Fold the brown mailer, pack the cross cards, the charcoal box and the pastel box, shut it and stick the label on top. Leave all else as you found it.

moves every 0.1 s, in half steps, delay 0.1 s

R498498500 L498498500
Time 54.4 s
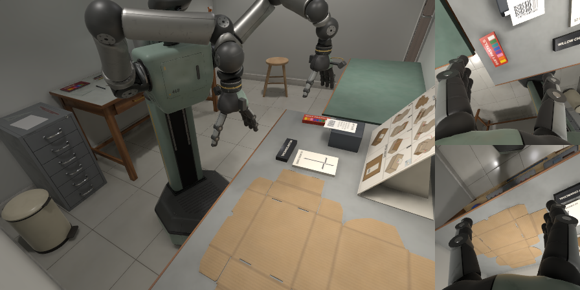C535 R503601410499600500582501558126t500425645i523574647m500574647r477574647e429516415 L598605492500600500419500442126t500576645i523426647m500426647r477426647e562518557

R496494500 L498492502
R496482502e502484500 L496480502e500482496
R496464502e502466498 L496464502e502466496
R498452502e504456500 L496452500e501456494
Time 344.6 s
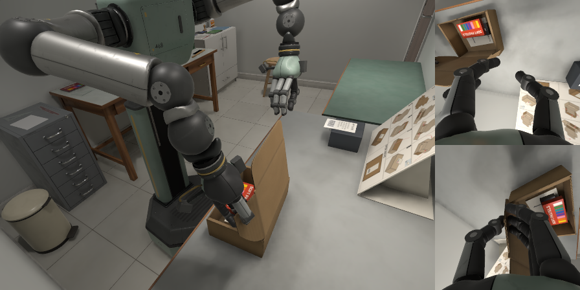C535 R504606334533594498449520584000t500491644i523505646m500506646r477507646e413518365 L546585417499595470572521566061t500523645i523479647m500444646r477445647e553502512

L479506488506530479500m500511500r500511500
L478510477506530479500m500511500r500511500e468482446
L477510471506530479500m500512500r500512500
L475510469504530478500m500512500r500512500
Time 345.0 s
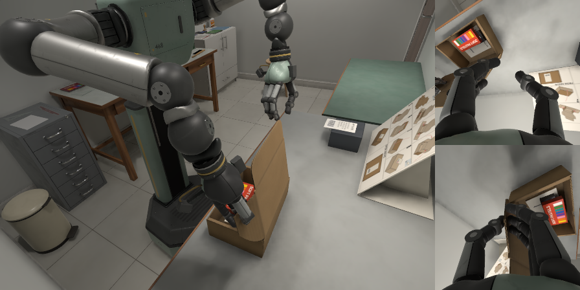C535 R504606334533594498449520584000t500491644i523505647m500506646r477507646e413518365 L542587413507596474586508551049t500523645i523479647m500456646r477456647e549499505

L475512469504532478500m500512500r500512500
L477512469506532479500m500512500r500512500
L475512469506530479500m500512500r500512500
L477510469504528478500t500499500m500499500r500500499
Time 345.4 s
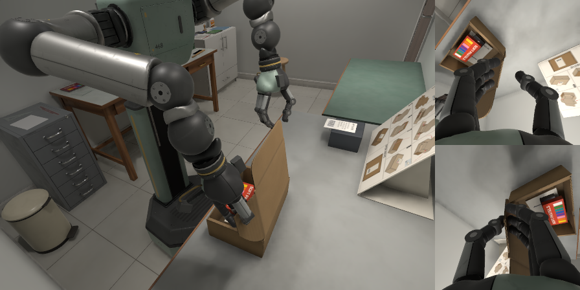C535 R504606334533594498449520584000t500491644i523505647m500506646r477506646e413518365 L537590406517596475595491529035t500523645i523479647m500470647r477470647e541497494

L486504482502518486500t500493498i500503499m500500499r500501499
L494500497t500499500i500500499m500501500r500502500
Lt500501500i500499500m500504500
Lt500503501i500499501m500504501r500504501
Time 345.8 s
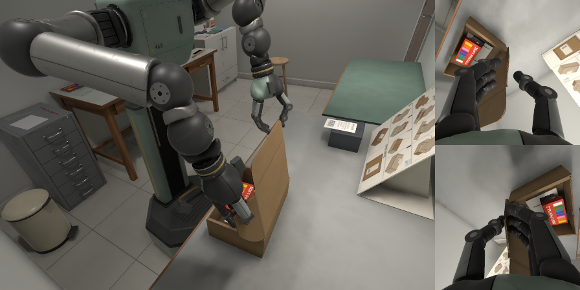C535 R504606333533594498449520584000t500491644i523505647m500506646r477506646e413518365 L535591402522594475597482518030t500520644i523480646m500473646r477474646e536497488

Lm500504500r500504500
Lt500499500m500501500r500501500
L500502502i500502500m500501500r500502500
L504516498t500497500i500503500m500504500r500504500
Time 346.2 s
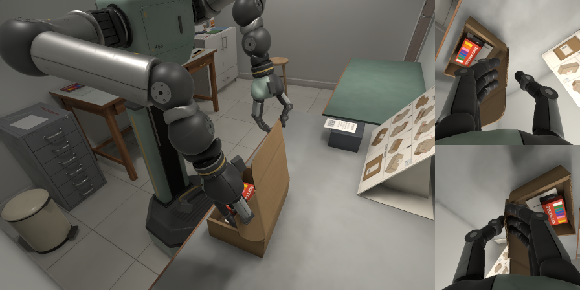C535 R504606334533594498449520584000t500491644i523505647m500506646r477506646e413518365 L535591402522594475597483518028t500522645i523479647m500476647r477477647e536497488

L507534495m500505500r500505500
L509542491m500505500
L509542491t500498500i500502500m500501500r500501500
L507542491498500498500t500499500i500501500m500502500r500501500
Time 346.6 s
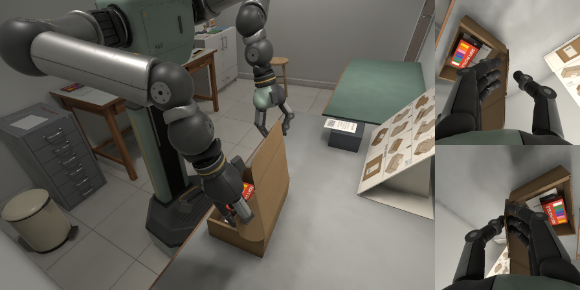C535 R504606334533594498449520584000t500491644i523505647m500506646r477506646e413518365 L537600400522594475597483518021t500519645i523482647m500481647r477481647e536503485

L507538493t500500501e492526483
L504522496t500501500
hold
L500498504
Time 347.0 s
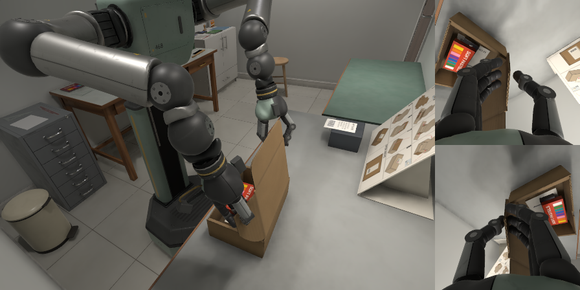C535 R504606334533594498449520584000t500491644i523505647m500506646r477506646e413518365 L538606398523594474597482519020t500519645i523482647m500482647r477482647e535506483

hold
Lt500498500i500502500m500502500r500502500
Lt500495500i500506500m500505500r500505500
hold
Lt500495500i500506500m500505500r500505500
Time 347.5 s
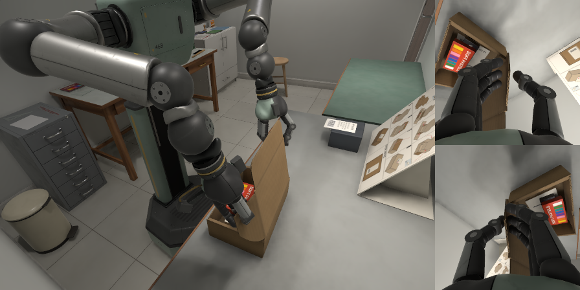C535 R504606334533594498449520584000t500491644i523505647m500506646r477506646e413518365 L538606398523594474597482519017t500518645i523484647m500484647r477484647e535506483

Lt500495500i500506500m500505500r500505500
Lt500495500i500506500m500505500r500505500
Lt500495500i500506500m500505500r500505500
Lt500495500m500505500r500505500
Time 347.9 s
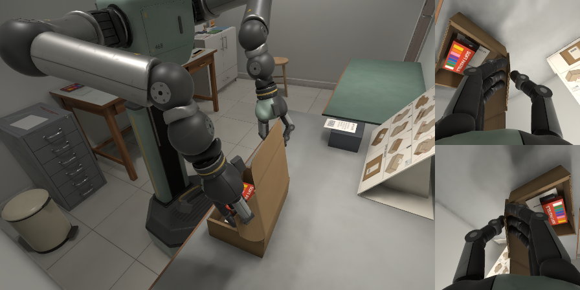C535 R504606334533594498449520584000t500491644i523505647m500506646r477506646e413518365 L538606398523594474597482519005t500513645i523491647m500490647r477489647e535506483

R500496502500502500500 L500498502500498500500t500499500i500502499m500502500r500503500
R498496504504514500500 L498498502498486504500t500491496i500506497m500504498r500504498
R497498506508526499500e506502501 L496500502495472507500t500482490i500511494m500508495r500509495
R497498508508534499500 L494500501493464507500t500475485i500514493m500512494r500512493
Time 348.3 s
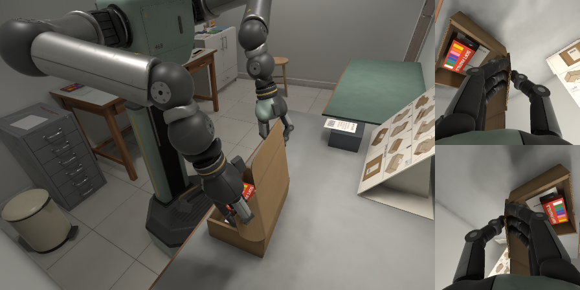C535 R504606334533594498453519586000t500491644i523505647m500506646r477506646e413518365 L538606398523594475596483523000t500511645i523494647m500493647r477493647e535506483

R495498509508538501500 L492500501493464507500t500477486r500513493
R493498511510538501500 L492500503493464507500r500514494
R493498509510538499500 L494500503495466507500r500515493
R493500511508540499500 L494500503495468506500
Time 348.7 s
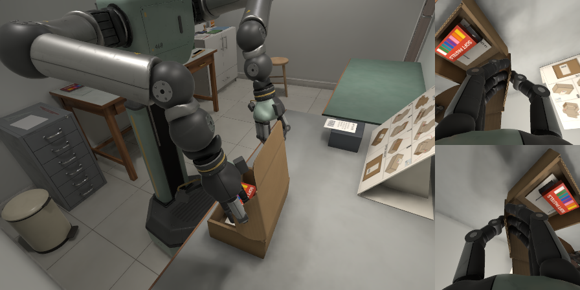C535 R503606335533594496476512596000t500491644i523505646m500506646r477507647e412519365 L536606397523594476587491548000t500509644i523495646m500493646r477492646e535509482

R493500511508540501500 L494500501496470504500
R492500513508540501500 L494500501498472504500
R494500513506538499500 L494500503498472504500
R494500513506540499500 L494502503496472504500
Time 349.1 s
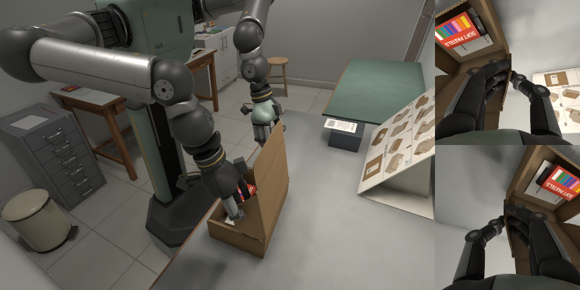C535 R503607338532595493504506600000t500491644i523504646m500506647r477508647e411521364 L534606396524594478575496566000t500508644i523496646m500493646r477491647e533512480

R494500513506540499500i500490494r500483492 L496502502496472502500i500511495r500517492
R494500515506540497500e500504500 L496502502498472502500
R496500514506540497500e502502500 L494502501498472504500
R498500516506540497500e504502500 L492502499496468504500
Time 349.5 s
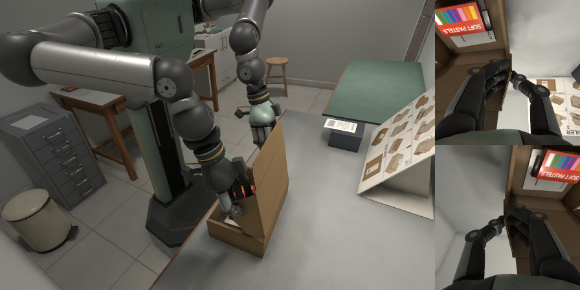C535 R502607341532594489531501595000t500491644i523504646m500506647r477509647e409522364 L533606395527594480561500579000t500508644i523497646m500493646r477490647e531514477

R498500516506540497500i500491496 L490502499494464501500e476514479
R500500516507540495500 L491502495492462501500e472508477
R500502518505536493500 L489504495490464499500e474512479
R492508519504526484500 L484510500485474494500
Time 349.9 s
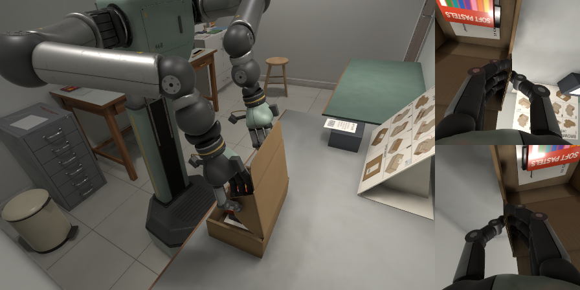C535 R503608344532593484556495583000t500491644i523504646m500506647r477509647e408523364 L531607393530594482540505591000t500508644i523497646m500493646r477490646e527516474

R484514518503514476500 L479516506477486489500
R476520517499502470500 L476522513474498483500
R470526515496492465500 L474528519472506479500
R468530513494488463500 L475532521473512475500
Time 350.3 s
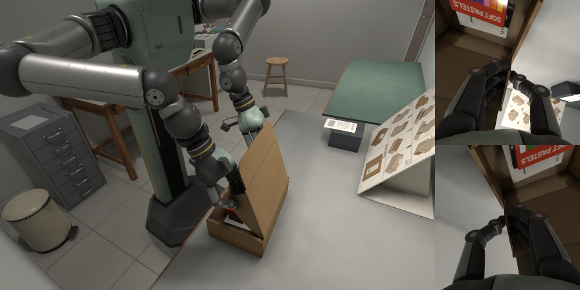C535 R501610348545587482563484576000t500491644i523504646m500506646r477508646e396527364 L526609393539588472531517594000t500508644i523496646m500493646r477491646e528518475

R470532513492486465500 L477534522475512475500
R473534511492486465500 L480536520477514475500
R475534509490486467500 L482536518477516475500
R477534507488484466500 L486538517477516473500e493546493
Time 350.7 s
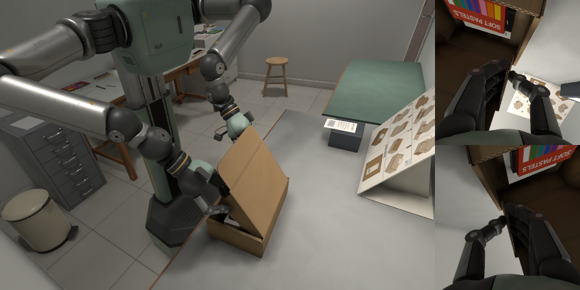C535 R495617350568571483550473582000t500492644i523505647m500506647r477508646e377534368 L521615396551572452543527586000t500508643i523496647m500493646r477491646e529522475

R479536508487482468500 L488538517479516471500e496566502
R481536506486482468500i500488494m500485493r500484493 L490538515481516472500t500480489m500513494r500517493e501570508
R485536504485484470500 L492540513483516472500e502558504
R487536505483484470500 L495540511485516470500e488544499
